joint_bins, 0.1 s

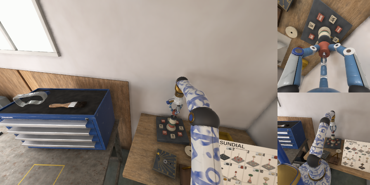R joints 2 46 11 51 -9 83 0, 652 21 237, 0 -3 -100, 99 12 0, 28, tips 0 -20 146, 20 12 146, -19 11 146. Torso joints 575. Base. Camera 27 171 772, 82 19 -53, 23 -97 0

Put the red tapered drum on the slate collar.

131 129 134 133 123 122 131 24 128 128 128 128 128 128 128 128 128 128 128 128 128
